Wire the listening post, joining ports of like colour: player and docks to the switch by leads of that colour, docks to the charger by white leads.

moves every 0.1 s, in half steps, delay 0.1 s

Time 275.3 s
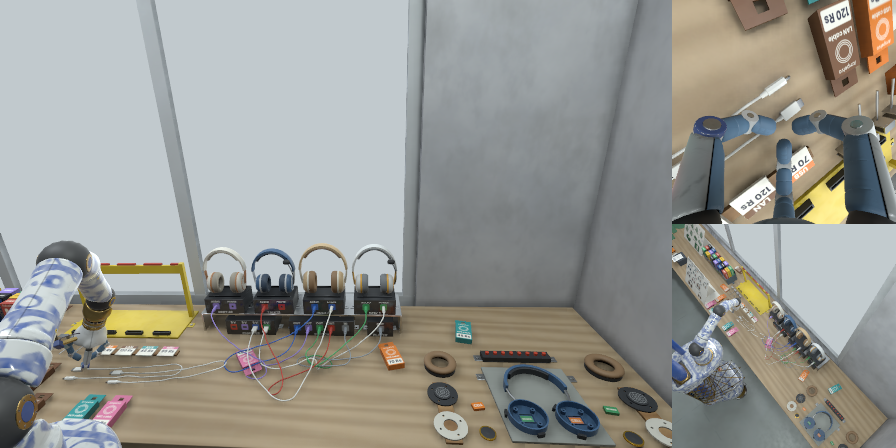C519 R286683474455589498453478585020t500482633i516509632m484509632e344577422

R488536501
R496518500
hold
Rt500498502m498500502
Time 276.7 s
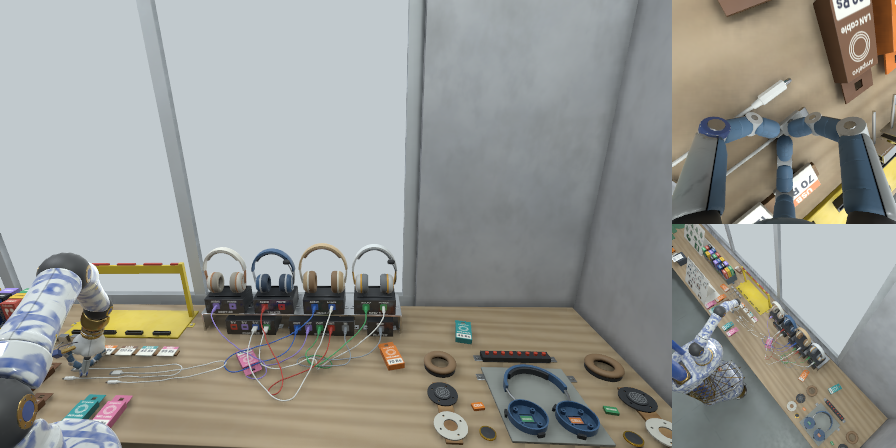C519 R284688475455589499454477586009t500486631i511506631m490507631e343580422

R498500500t500505498i496498498m506495495
R498490500t500504499i495498498m505495497
R498482500
R500476500t500502499i497499499m503497499
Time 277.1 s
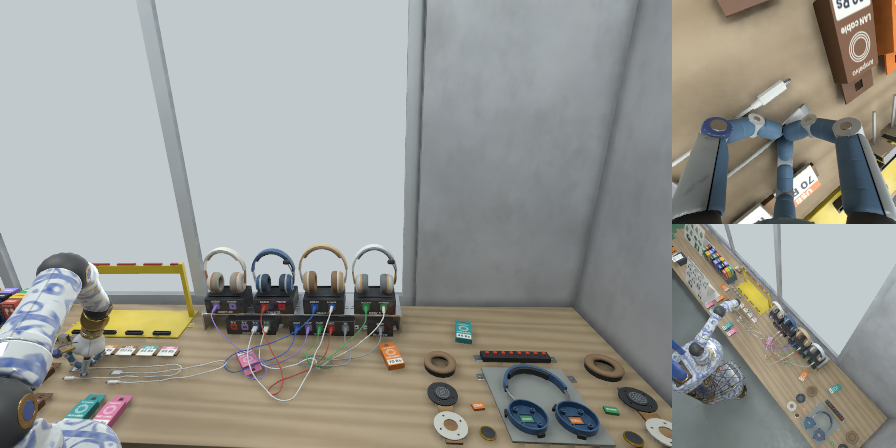C519 R284688475455589499454478586004t500489631i508504629m492506630e343580422

R500472500
R500470500t500503498
R500468500
R500468500
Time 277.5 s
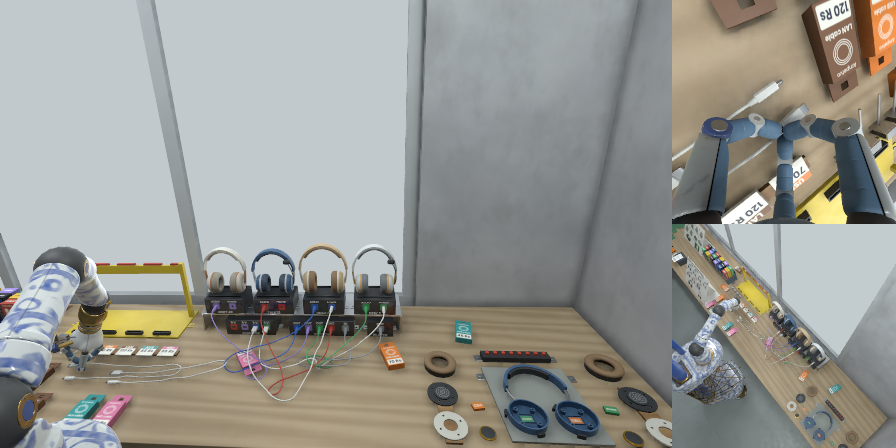C519 R284683474455589499454477586004t500488631i508504630m492506631e343576421

R500478500
hold
hold
hold
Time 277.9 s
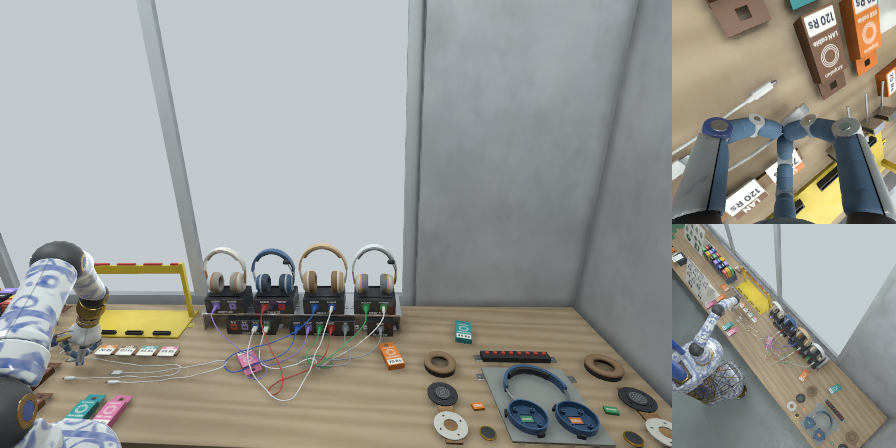C519 R284678474455589499454477586004t500488631i508504630m492506631e343572420

hold
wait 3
R504478498
R512452497t500502499i498500499m502498499
R524426496500506500500
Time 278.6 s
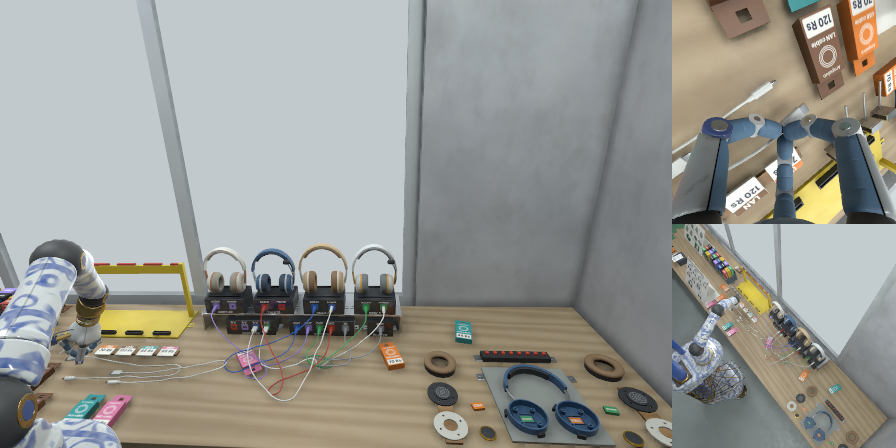C519 R284675474455589499454477586004t500488631i508504630m492506631e344571420

R536412493500512502500m501498499
R547402492498518504500t500503499m503497498e535412461
R557400489498524504500i498499499
R563402489500528504500t500504498i497498499m504497497
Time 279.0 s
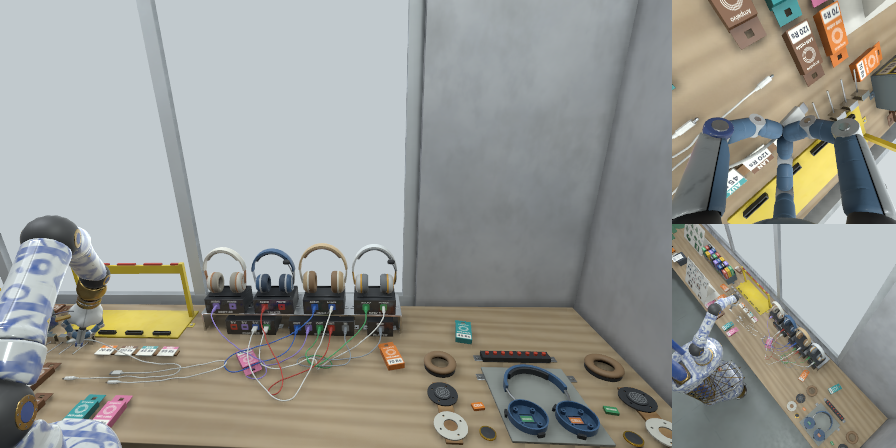C519 R292657473453588504463476590003t500489631i507504629m492506632e349556414

R567404488501532506500m505496496
R571408488501536506500t500504498
R575412488501538506500m506496496
R581416487501540506500
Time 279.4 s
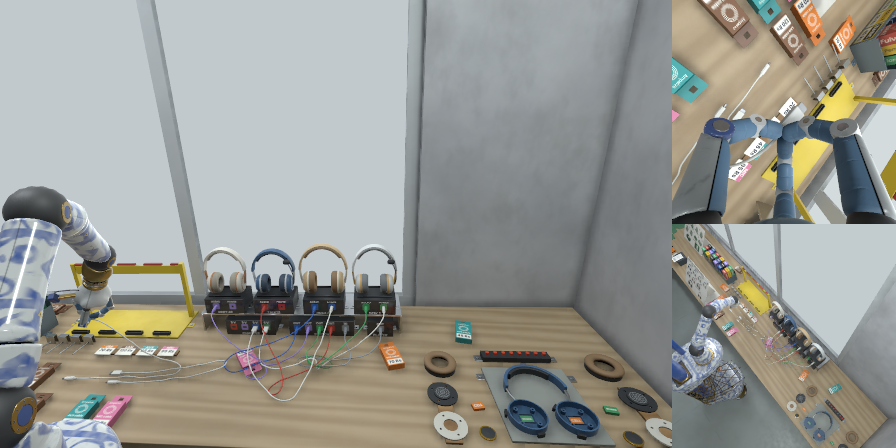C519 R307638470452586517486474596002t500490632i506503629m492506632e358538402

R585422487503542508500t500504497i497499499
R592430490503544508500
R595438490502544506500
R602448491502546502500
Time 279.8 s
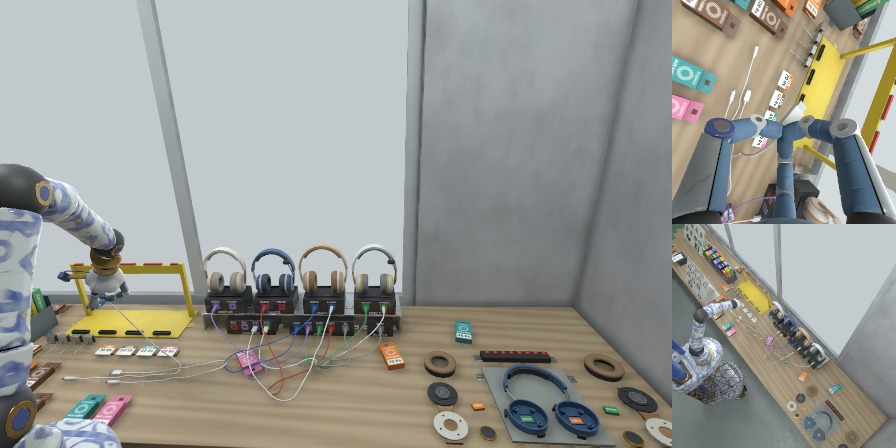C519 R325623468455583533517472595001t500490632i506503630m492506632e366525385

R604458491502546500500
R608472495500546496500
R612486499497548492500
R613502503495548492500
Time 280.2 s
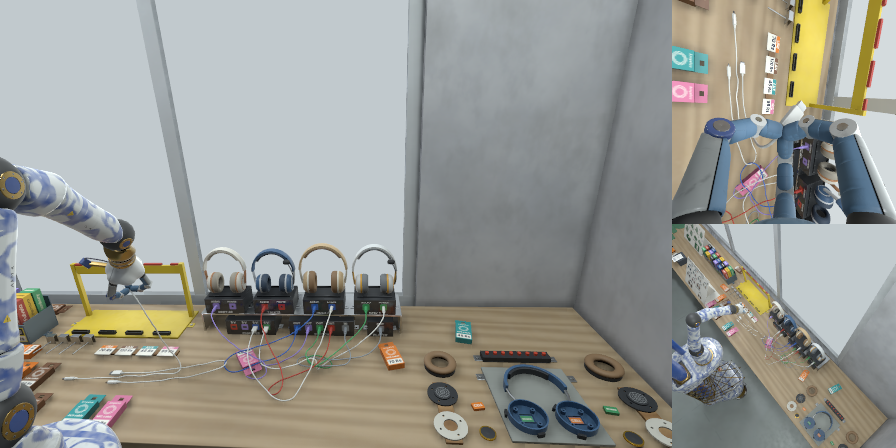C519 R347615467469583546547471583001t500490632i506503630m492506632e368519372

R609518505495546492500
R605534511493544493500
R602548516493542493500
R590564521495538492500
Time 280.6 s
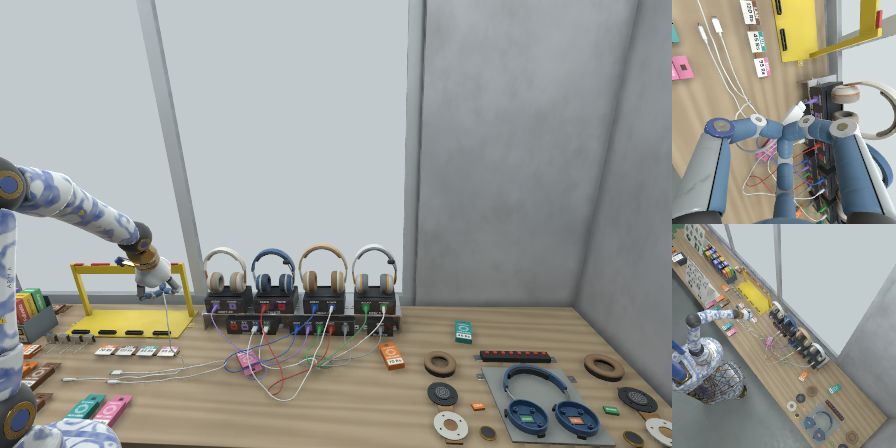C519 R370620468488586550571472565001t500490632i506503630m492506632e369519371

R581576527495536492500
R565586533496534494500
R553594538496530494500
R542602543496524494500
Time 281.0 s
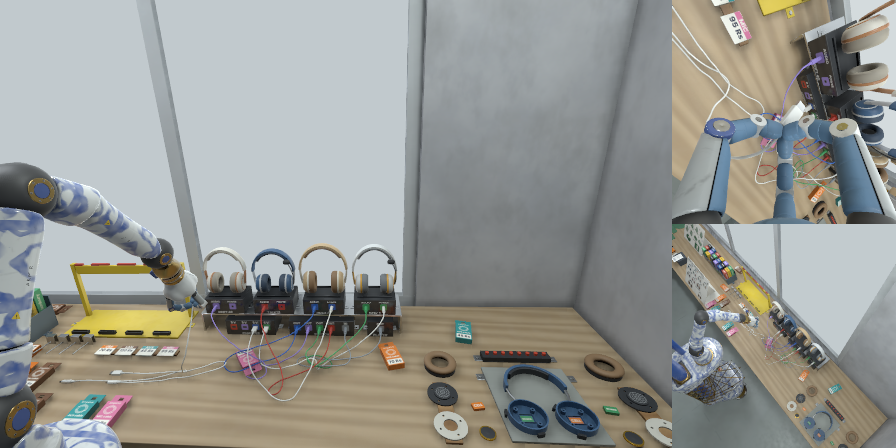C519 R386635474503588547584472546001t500490632i506503630m492506632e369525385

R532606545498518496500
R524608546
R520606545
R514606547
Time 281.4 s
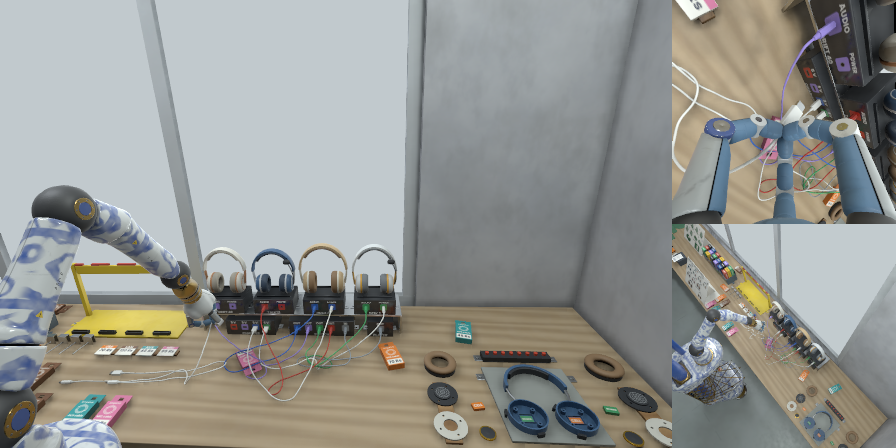C519 R393657483510589545588472537001t500490632i506503630m492506632e370539403

R508602547
R504590546
R502574542
R499554536
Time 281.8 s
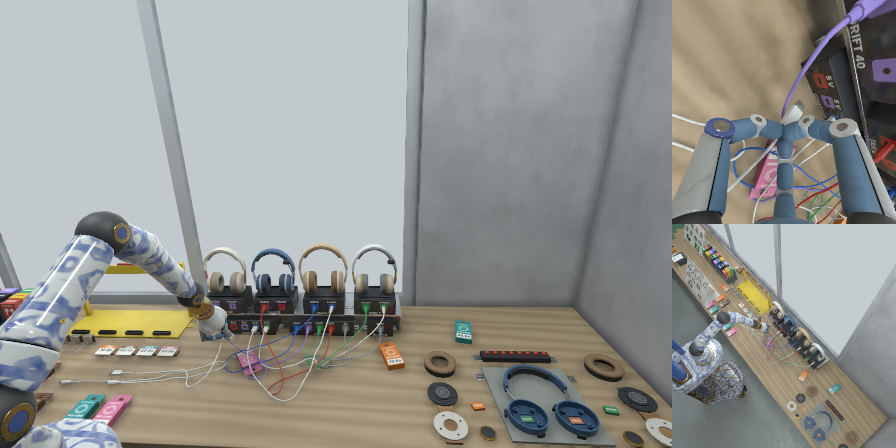C519 R396676493510589545588471537001t500490632i506503630m492506632e375555415

R498536528
R497518516
Rt500503499i498499500m504496497
hold
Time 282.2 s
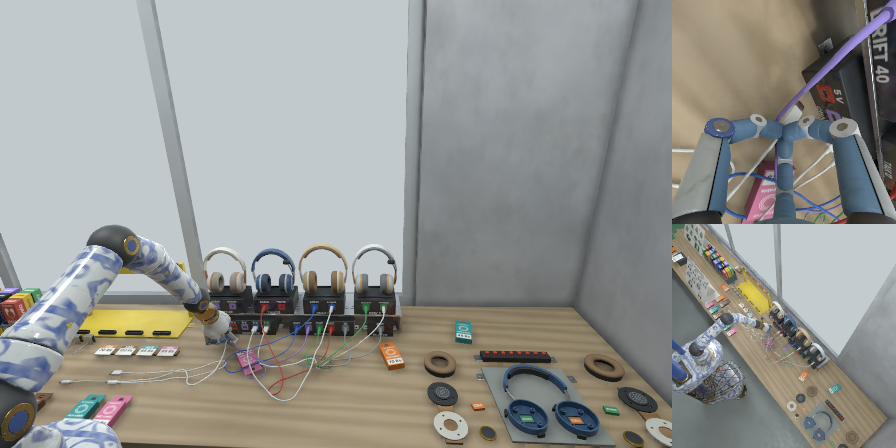C519 R396682498510589545588472537001t500490632i506503630m492506632e375564420

hold
Ri498499499
hold
R500502500502500500500
R500502502512502503500
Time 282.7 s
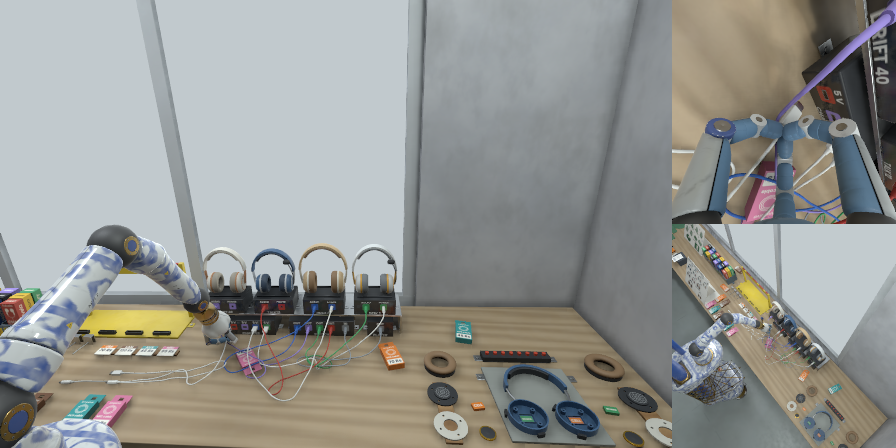C519 R396682498510589546588471537001t500490632i506503631m492506633e376564420

R500502504523506506500
R502498504531506507500
R498500504533506507500
R499500508533506507500t500504498i497498498m505495496
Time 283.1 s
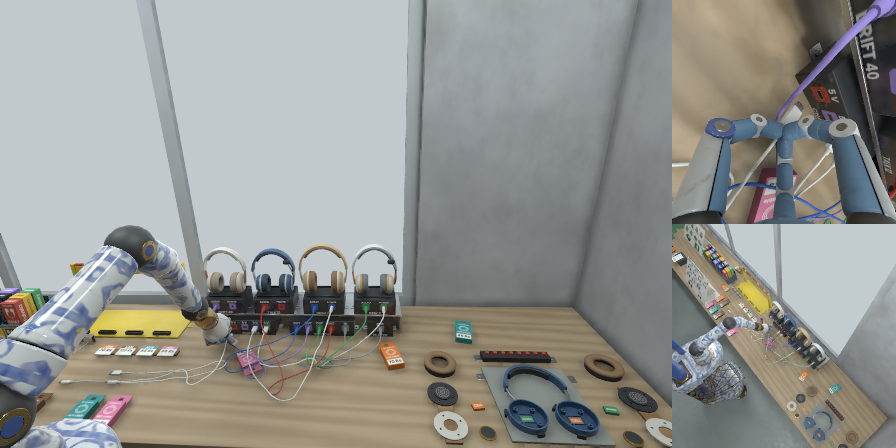C519 R396682499509582557590469530001t500490632i506503631m492506633e389565418

R497500510531506507500t500505497m506495495
R499500506521504506500i496498497e561534483
hold
R500500500i497499499m505495496
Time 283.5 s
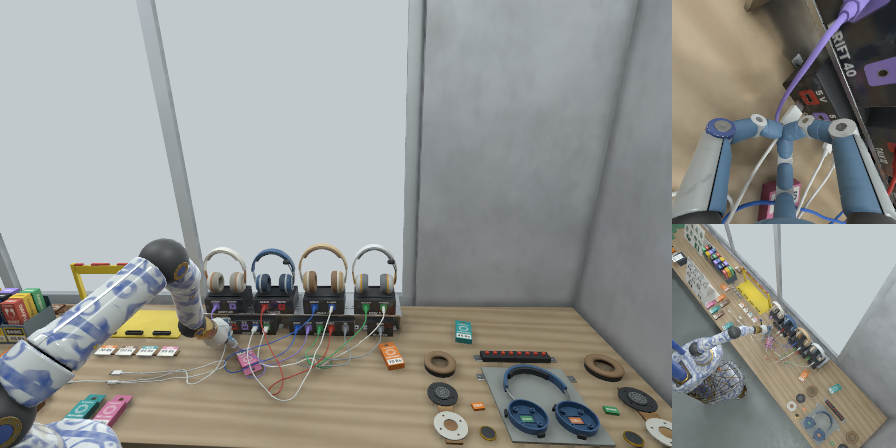C519 R396681501509570571593468520001t500490632i506503631m492506633e405571413

Rt500503498i498499499m504496497
R500500502
R501494512496500500500m505496496
R502490522494500501500
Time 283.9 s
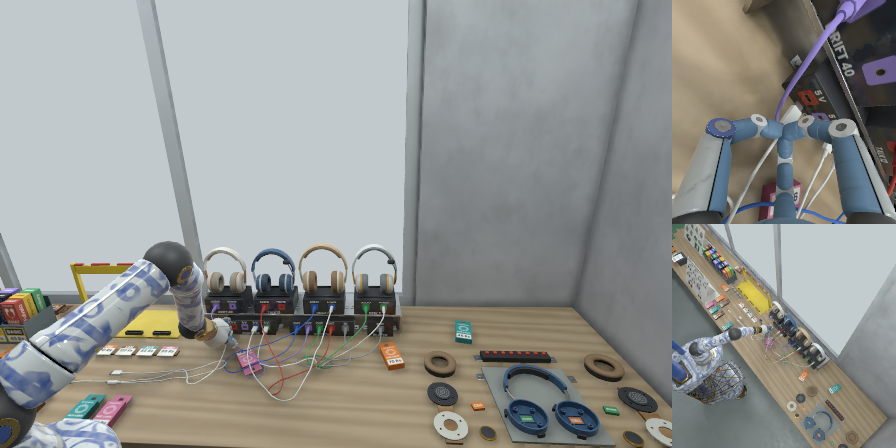C519 R396681501508569572593468520001t500490632i506503631m492506633e407572413

R502494520
R505500512498500500500
R506506505
R504506506
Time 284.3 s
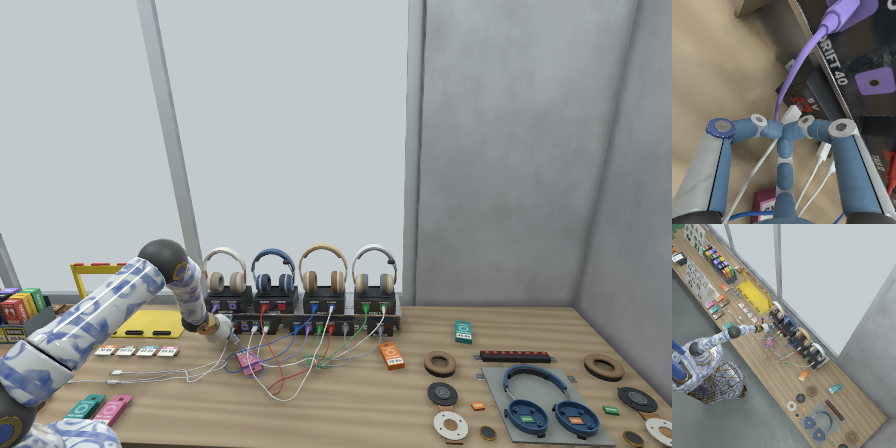C519 R396680505508571570593469521001t500490632i506503631m492506633e403571415

R503502508t500504498i497499499
R499498508
Ri497498498m506495495
Rt500505497i496498498m507495495
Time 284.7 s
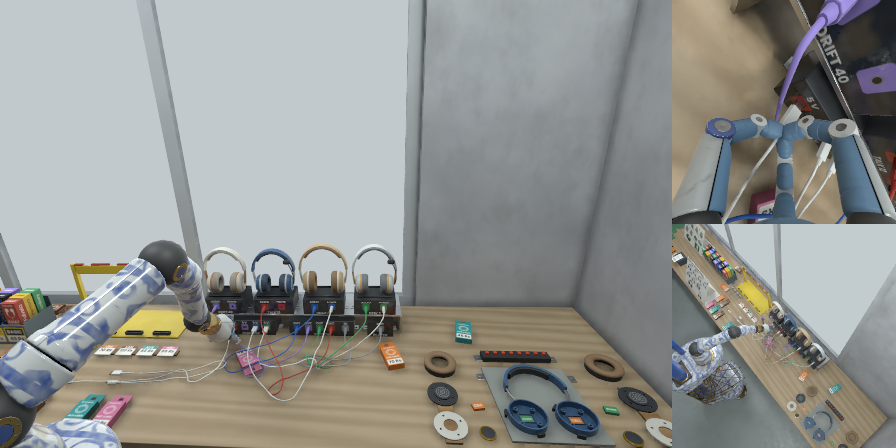C519 R397681505508571570593469521001t500490632i505503631m492506633e403572415

R501500508
hold
hold
R498500502
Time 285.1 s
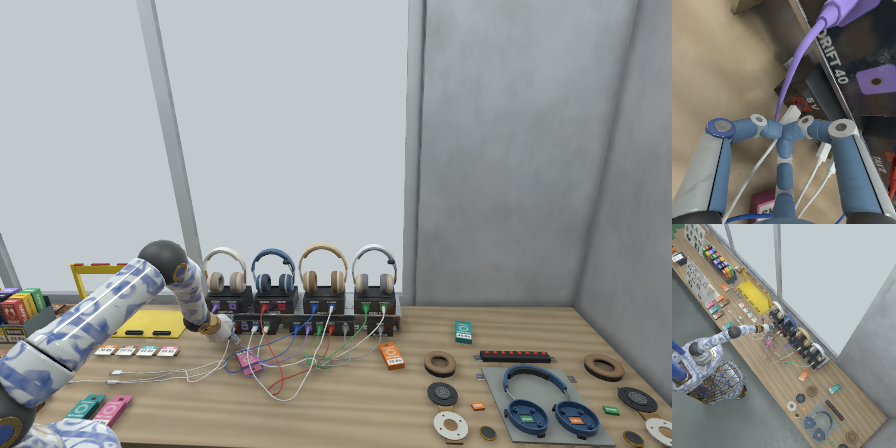C519 R397681505508571570593469521001t500490632i505503631m492506633e403572415

R500500498
hold
R502500500
R502500504t500504498i498499499m505496496
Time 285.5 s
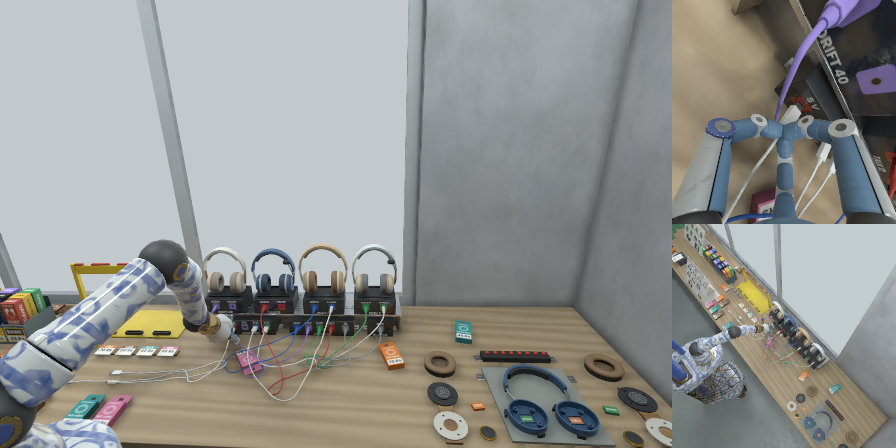C519 R397681505508571570593469521001t500490633i505503631m492506633e403572415

R503500508
hold
R501498510i497498498m506495495
Rt500505497i496498498m507495495
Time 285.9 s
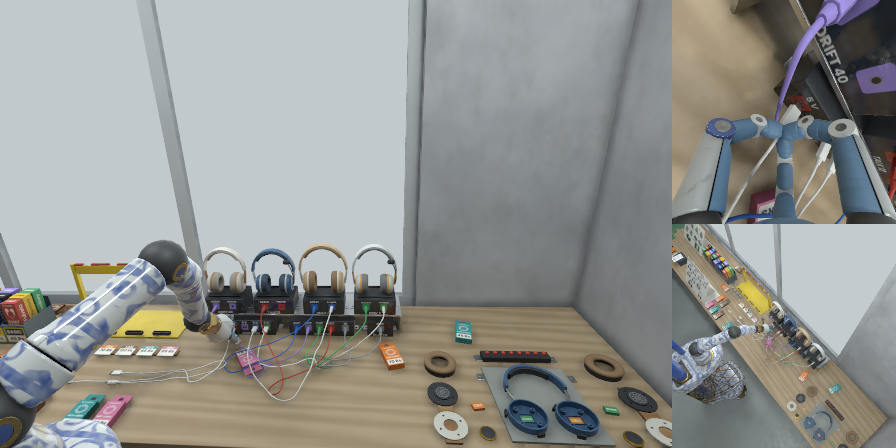C519 R397681505508571570593469521001t500490632i505503631m492506633e403572415

hold
hold
R499498510t500507496i494497496m509494493
R497498512t500512492i488493490m515490487
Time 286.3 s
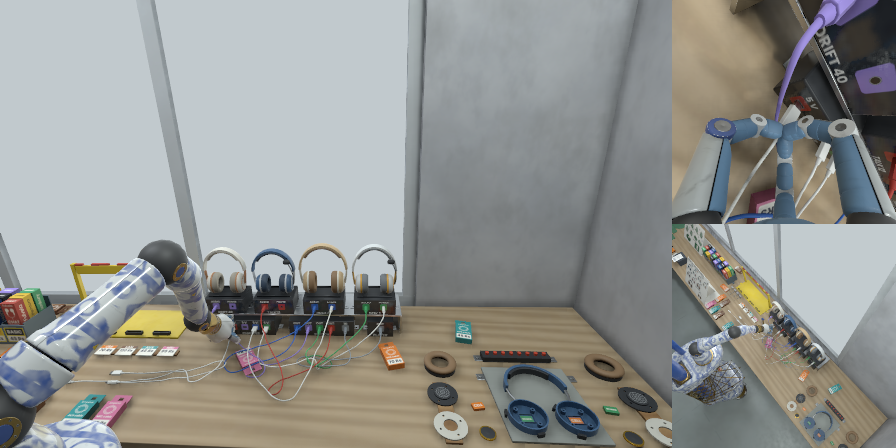C519 R397681505508571569593469521001t500490632i505503631m492506633e403572415

R497498516t500516488i483490484m521487480
R498498520i483490483m521487479
R498498522t500516488i483490484
R498500526
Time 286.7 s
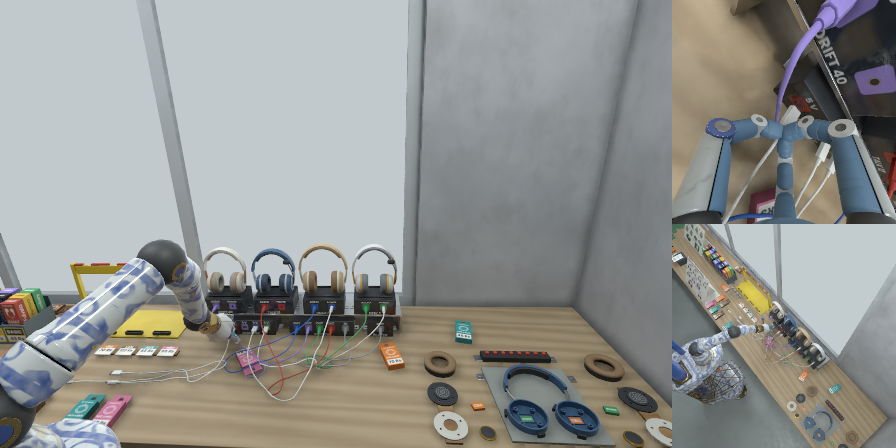C519 R397680505508572569593469521001t500491632i505503630m492506633e403572415

R498500528
R499500530
hold
hold
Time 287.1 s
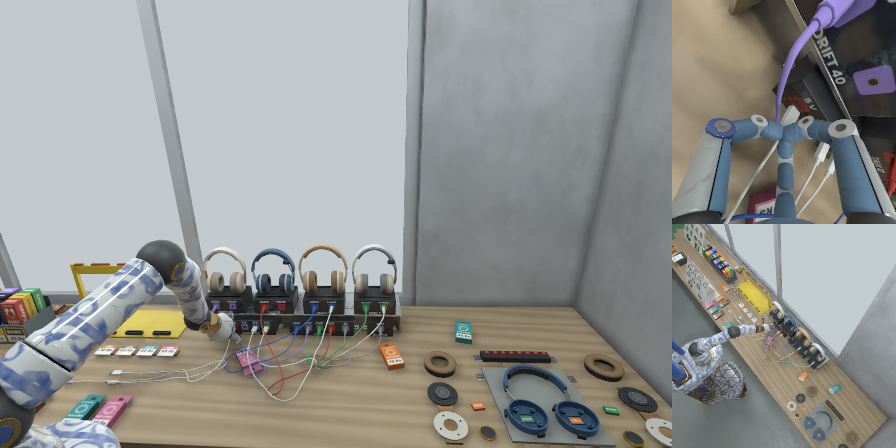C519 R397680505508572569593469521001t500491631i505503629m492507633e402572415

R496500526
R496500520
R497500516
R497500512
R497500510
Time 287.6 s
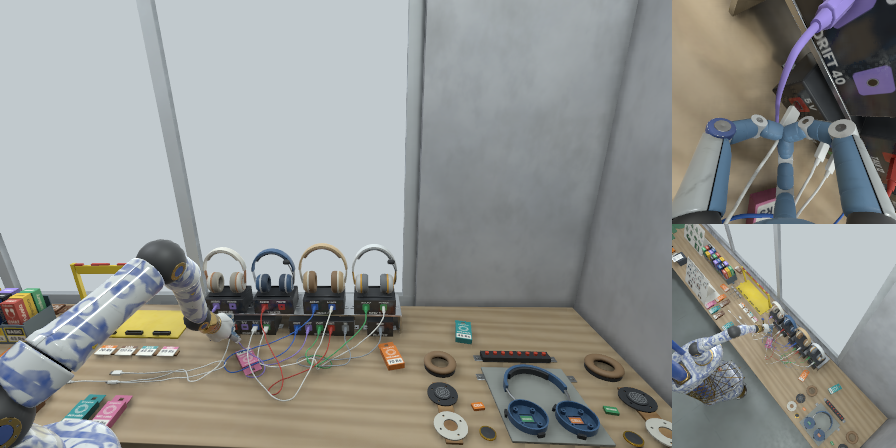C519 R397680505508572569593469521001t500491631i505503629m492507633e403572415

hold
R497500512
hold
Rt500514490i485491486m519487481
R497500506t500511493i488492490m516488485
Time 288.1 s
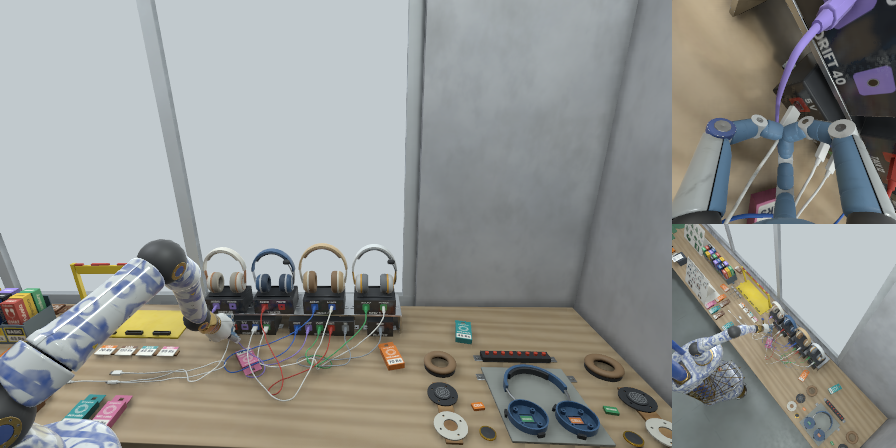C519 R397680505508571570593469521001t500491631i505503630m492507633e403572415

R496500500t500509495i490494493m514490488
R498500494t500508496i492495495m512491490
R499500490t500507496i493496495m511492491
R499500492t500506497i495497497m508493493
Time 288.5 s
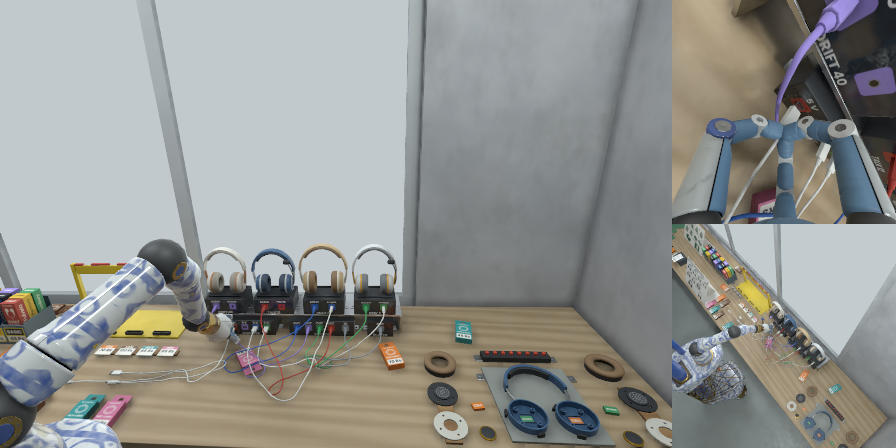C519 R396680505508571570593469521001t500491632i505503631m492507634e403571415

Rt500504498i497498498m507494495
Rm506494495
hold
hold
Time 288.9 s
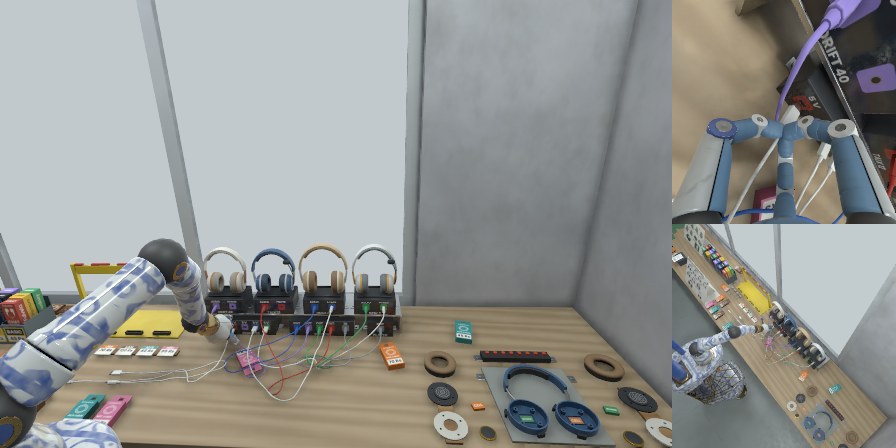C519 R396680504508571570593469521001t500491633i505503631m492507634e404571414

R498498498514502497500
R496496498524502496500
R498498498520500496500
R500500504510500499500
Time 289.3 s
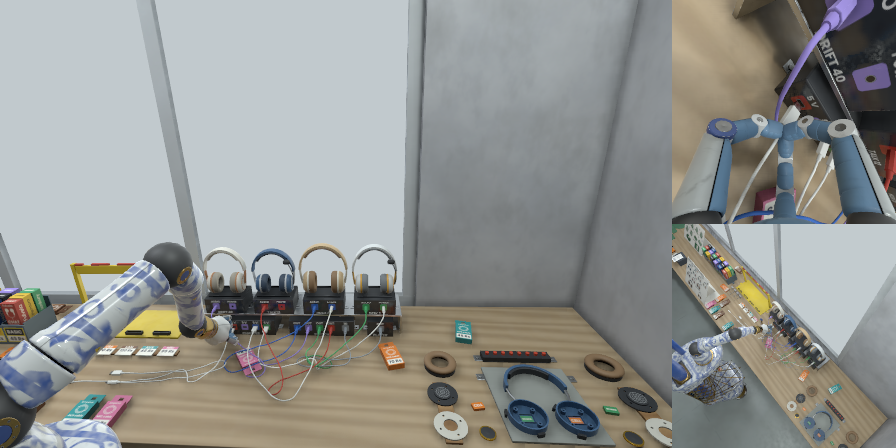C519 R396680504510565575592466517001t500491633i505503631m492506634e407574413

R502504504
hold
hold
hold
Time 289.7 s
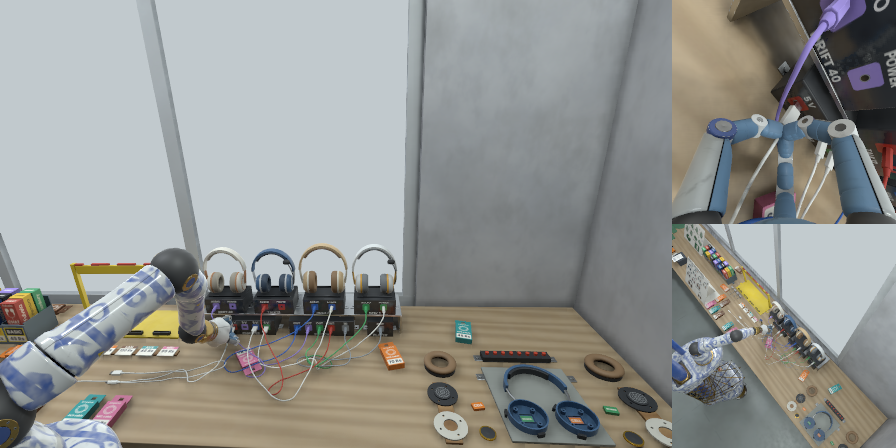C519 R397680504510562578592465516001t500491633i505503631m492506634e409576413

hold
R498500500
hold
R500502502
R502504502
